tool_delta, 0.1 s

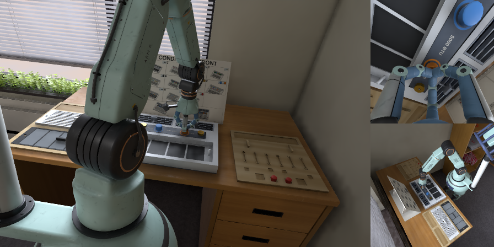R 37 504 737, -2 100 -1, 12 1 99, 0, tips 0 -6 132, 6 3 131, -5 3 131. Base. Camera 562, 4 54 84, 100 -7 0

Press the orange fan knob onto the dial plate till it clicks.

R500500512500500500504t500513491i484491485m516490486 B500500500
